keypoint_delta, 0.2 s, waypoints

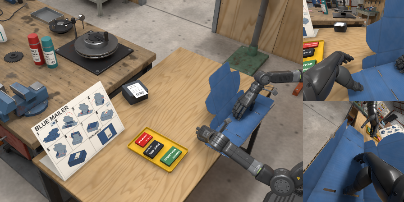R 530 1278 1287, -3 100 -1, -76 -3 -65, 96, tips 15 -11 122, 21 106 124, 4 106 125, -13 107 121, -28 105 102. L 309 1231 1094, 41 76 50, 77 0 -63, 92, tips 15 6 124, 21 -100 126, 4 -102 125, -13 -103 122, -28 -99 105. Base. Camera 2093, 0 68 74, 100 0 0

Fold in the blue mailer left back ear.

R500513499506496503506502503t499503500m500499502r500501500l500500500 L518518534492499506507500493t500496500i500505499m500505500r500504500l500502501 B500500500
